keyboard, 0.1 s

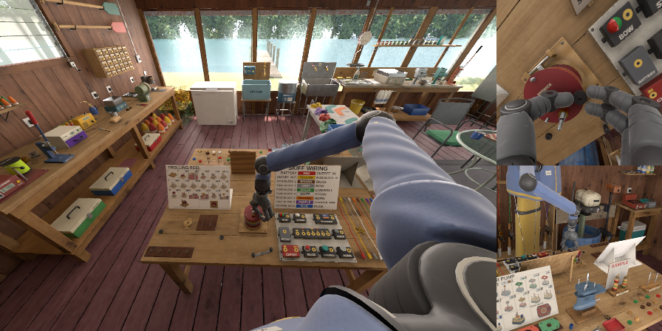R 69 833 564, 0 100 0, 70 0 -72, 18, tips 0 -21 159, 15 20 160, -15 20 160. Base. Camera 937, 0 63 77, 100 0 0

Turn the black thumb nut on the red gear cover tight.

> a1 q3 x8 index 0 1 -1 middle 0 1 0
